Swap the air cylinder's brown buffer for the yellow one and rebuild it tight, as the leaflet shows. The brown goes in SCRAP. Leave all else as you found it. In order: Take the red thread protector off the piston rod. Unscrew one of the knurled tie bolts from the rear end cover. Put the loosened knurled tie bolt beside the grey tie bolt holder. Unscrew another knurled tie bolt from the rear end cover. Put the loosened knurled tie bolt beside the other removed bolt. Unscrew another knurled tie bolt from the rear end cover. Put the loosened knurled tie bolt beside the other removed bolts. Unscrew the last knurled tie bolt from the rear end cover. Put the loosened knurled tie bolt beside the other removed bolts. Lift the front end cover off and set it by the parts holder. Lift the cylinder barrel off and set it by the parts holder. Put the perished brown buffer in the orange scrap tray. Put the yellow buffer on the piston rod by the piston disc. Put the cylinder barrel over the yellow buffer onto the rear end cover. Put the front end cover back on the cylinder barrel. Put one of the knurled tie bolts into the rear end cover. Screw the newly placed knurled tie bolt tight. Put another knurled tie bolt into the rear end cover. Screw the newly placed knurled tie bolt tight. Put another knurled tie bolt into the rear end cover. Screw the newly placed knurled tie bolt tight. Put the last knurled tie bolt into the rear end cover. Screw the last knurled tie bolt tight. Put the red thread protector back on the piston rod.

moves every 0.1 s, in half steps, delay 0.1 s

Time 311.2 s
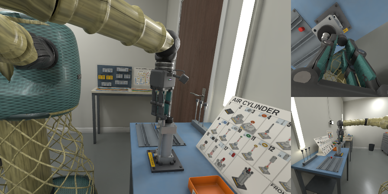C513 R515539365500600500429500429019e433474277

hold
hold
R499500502
hold
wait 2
R495500496500458500500
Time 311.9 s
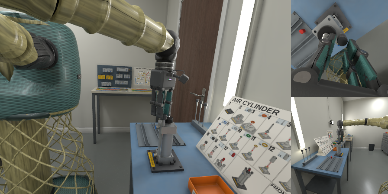C513 R515539365500600500427500431026e434473278

R490500490500416500500
R491498485500402500500
R494498485500402500500
R498498486500402500500
R503500487500404500500
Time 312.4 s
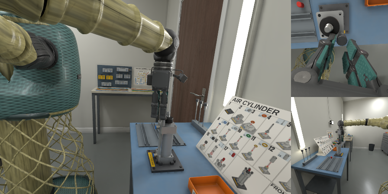C513 R514539362500600501487501401026e431475276

R504500488500404500500
R506498489498402499500e498510499
R507498491498402499500
R510500490500404500500
R512500494499404502500
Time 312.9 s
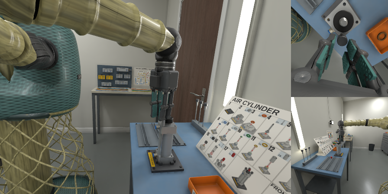C513 R515539359500600500572500430026e429477275

R512500497499402502500
R514498498500400500500
R514498501500398500500
R515498504500400500500
R514500508500400500500e513504506
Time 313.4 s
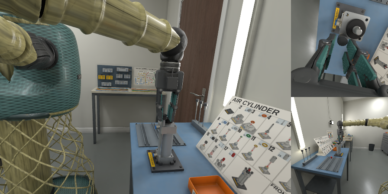C513 R519539357500600500599500517026e431475276

R511500511500400500500
R510500510500404500500
R507498508500434500500
R502498507500466500486
hold
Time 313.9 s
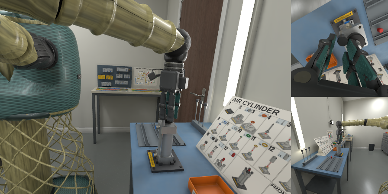C513 R522539359500600500553500585026e435475278

hold
R500500500500500500500
R500498500500506500500
R495500496500542500500
R491500493500582500490
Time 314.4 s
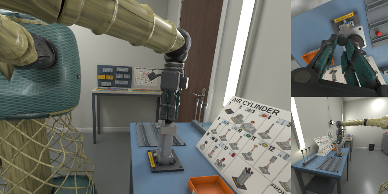C513 R522539360500600500550500587019e435475278

R488498493500598500500
R487498494498600499500
R485498496498602499500
R484500500500602500500e486510492
R485500503500600500500
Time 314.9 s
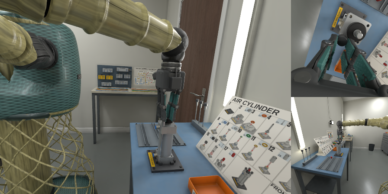C513 R519539358500600500598500517019e432475276

R485500506501598498500
R487500507500596500500
R487498510500596500500
R489498511498596499500
R492500514498596499500
